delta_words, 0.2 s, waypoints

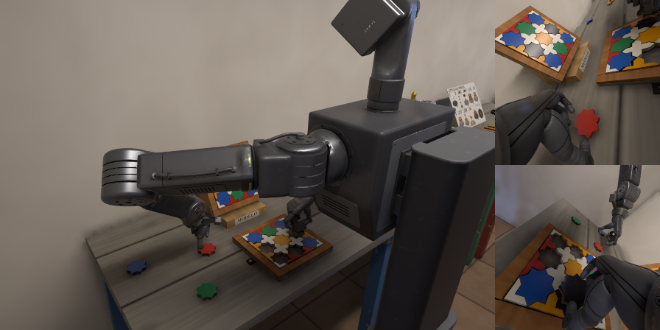R 165 641 916, 1 100 0, -93 1 -36, 27, tips 13 13 91, 13 68 91, 6 38 53, -9 35 48, -18 35 43. L -132 648 841, 2 100 -8, -10 -8 -99, 32, tips 13 -9 92, 13 -70 91, 5 -36 62, -9 -34 55, -19 -33 49. Base. Camera 695, 0 41 91, 100 0 0

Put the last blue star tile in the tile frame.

R left 51 near 34 cw 3 close 15t501506499i501494498m500500501r500500500l501500500 L left 56 up 1 near 17 cw 6 tipleft 1 open 1t500500500m500499499r500500500l500500500 B500500500
